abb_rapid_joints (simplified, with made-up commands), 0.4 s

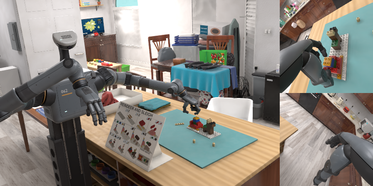R joints 75 67 -39 115 -108 97 -122, 495 -102 409, 0 0 -100, 100 0 0, 96, tips 17 -13 122, 29 106 123, 6 107 125, -18 107 121. L joints -46 61 35 98 66 -46 10, 301 721 117, -2 1 -100, -87 -50 1, 24, tips 17 -18 107, 26 -74 109, 6 -44 75, -13 -40 67. Torso joints 756. Base. Camera 1529 -655 862, -75 58 -30, 63 77 -8
T_ROB_R: MoveAbsJ [75.2,66.9,-39.1,114.6,-107.6,96.9,-121.5], v10, fine, tool0;
T_ROB_R: g_MoveTo 96.0;
T_ROB_R: Set_thumb [16.8,-12.7,121.9];
T_ROB_R: Set_index [29.1,106.0,123.5];
T_ROB_R: Set_middle [5.6,107.0,124.6];
T_ROB_R: Set_ring [-18.0,106.8,121.1];
T_ROB_L: MoveAbsJ [-46.2,60.8,35.3,97.6,65.7,-46.2,9.9], v10, fine, tool0;
T_ROB_L: g_MoveTo 23.9;
T_ROB_L: Set_thumb [16.7,-18.5,107.5];
T_ROB_L: Set_index [26.4,-73.7,108.6];
T_ROB_L: Set_middle [5.6,-44.0,74.8];
T_ROB_L: Set_ring [-13.1,-40.5,66.5];
Set_torso [756.1];
Set_base [0.0,0.0,0.0];

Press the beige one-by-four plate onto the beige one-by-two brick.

T_ROB_L: MoveAbsJ [-48.0,58.7,40.0,92.6,86.5,-49.3,-24.2], v150, fine, tool0;
T_ROB_L: g_MoveTo 23.7;
T_ROB_L: Set_thumb [16.8,-18.0,107.5];
T_ROB_L: Set_index [26.0,-73.8,108.5];
T_ROB_L: Set_middle [5.6,-44.0,75.0];
T_ROB_L: Set_ring [-13.2,-40.5,66.4];
Set_base [0.1,0.0,0.0];
